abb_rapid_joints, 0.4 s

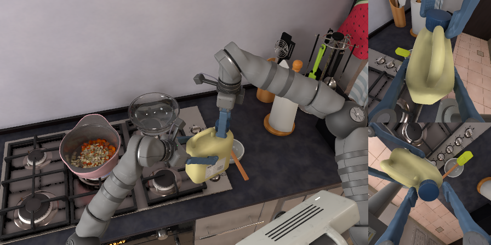R joints 116 9 -86 69 -119 135 130, 532 4 337, 1 -1 -100, 90 -44 1, 60. L joints 53 41 -29 121 -120 90 -32, 509 69 253, 30 -79 -54, -93 -36 0, 86. Camera -152 257 1122, 67 -12 -73, -18 -98 0
T_ROB_R: MoveAbsJ [116.3,8.9,-86.1,69.2,-118.6,134.9,129.8], vmax, fine, tool0;
T_ROB_R: g_MoveTo 59.9;
T_ROB_L: MoveAbsJ [53.0,40.8,-28.6,121.0,-119.6,89.5,-32.2], vmax, fine, tool0;
T_ROB_L: g_MoveTo 86.3;

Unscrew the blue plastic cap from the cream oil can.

T_ROB_R: MoveAbsJ [116.3,9.0,-86.1,69.3,-118.6,134.9,130.0], vmax, fine, tool0;
T_ROB_R: g_MoveTo 36.0;
T_ROB_L: MoveAbsJ [52.9,40.8,-28.5,121.1,-119.5,89.5,-32.2], vmax, fine, tool0;
T_ROB_L: g_MoveTo 81.5;
